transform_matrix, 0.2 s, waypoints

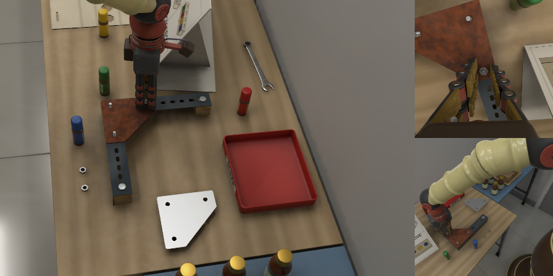R 432 549 68, 1 1 -100, -19 98 1, 20. Camera 634 -288 1079, -4 60 -80, 97 20 11
matrix: -0.981 -0.192 0.006 0.432 -0.192 0.981 0.010 0.549 -0.008 0.009 -1.000 0.068; gripper: 0.020

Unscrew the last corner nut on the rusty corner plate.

matrix: -0.792 0.610 0.005 0.432 0.610 0.792 0.010 0.549 0.002 0.011 -1.000 0.067
